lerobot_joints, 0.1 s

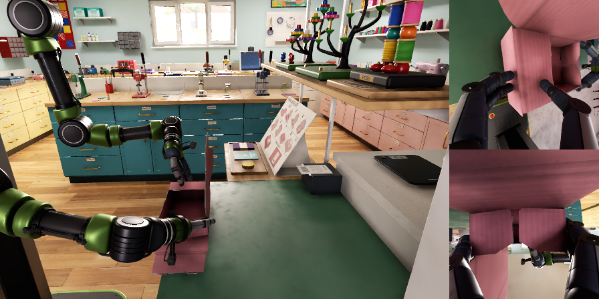R joints 9 1 80 71 -54 163, 529 -82 39, 1 88 -48, -100 0 -3, 126, tips 0 -90 136, 12 66 147, -12 67 148. L joints 10 1 92 73 -94 69, 521 113 72, 31 -52 -79, -20 -85 48, 42, tips 0 35 147, 12 -24 146, -12 -25 147. Torso joints 665. Base. Camera 642 -750 514, 2 94 -35, 100 -3 -1
{"right_j1.pos": 8.8, "right_j2.pos": 1.2, "right_j3.pos": 80.1, "right_j4.pos": 71.3, "right_j5.pos": -53.9, "right_j6.pos": 163.1, "right_grip.pos": 100, "right_thumb_x.pos": 0.0, "right_thumb_y.pos": -90.4, "right_thumb_z.pos": 135.7, "right_index_x.pos": 11.5, "right_index_y.pos": 66.1, "right_index_z.pos": 147.2, "right_middle_x.pos": -11.5, "right_middle_y.pos": 66.6, "right_middle_z.pos": 148.0, "left_j1.pos": 10.2, "left_j2.pos": 1.2, "left_j3.pos": 92.1, "left_j4.pos": 72.7, "left_j5.pos": -94.3, "left_j6.pos": 69.0, "left_grip.pos": 33, "left_thumb_x.pos": 0.0, "left_thumb_y.pos": 34.8, "left_thumb_z.pos": 146.6, "left_index_x.pos": 11.5, "left_index_y.pos": -24.4, "left_index_z.pos": 146.4, "left_middle_x.pos": -11.5, "left_middle_y.pos": -24.6, "left_middle_z.pos": 146.5, "t1.pos": 665.4, "forward.pos": 0.0, "left.pos": 0.0, "turn_left.pos": 0.0}

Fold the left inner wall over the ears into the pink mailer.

{"right_j1.pos": 8.7, "right_j2.pos": 1.2, "right_j3.pos": 80.0, "right_j4.pos": 71.3, "right_j5.pos": -53.7, "right_j6.pos": 162.9, "right_grip.pos": 99, "right_thumb_x.pos": 0.0, "right_thumb_y.pos": -74.8, "right_thumb_z.pos": 143.8, "right_index_x.pos": 11.5, "right_index_y.pos": 42.3, "right_index_z.pos": 150.2, "right_middle_x.pos": -11.5, "right_middle_y.pos": 59.2, "right_middle_z.pos": 150.0, "left_j1.pos": 5.9, "left_j2.pos": -0.9, "left_j3.pos": 97.0, "left_j4.pos": 63.4, "left_j5.pos": -88.3, "left_j6.pos": 72.8, "left_grip.pos": 19, "left_thumb_x.pos": 0.0, "left_thumb_y.pos": 25.9, "left_thumb_z.pos": 145.6, "left_index_x.pos": 11.5, "left_index_y.pos": -24.8, "left_index_z.pos": 146.5, "left_middle_x.pos": -11.5, "left_middle_y.pos": -24.9, "left_middle_z.pos": 146.6, "t1.pos": 665.2, "forward.pos": -0.1, "left.pos": 0.0, "turn_left.pos": 0.0}
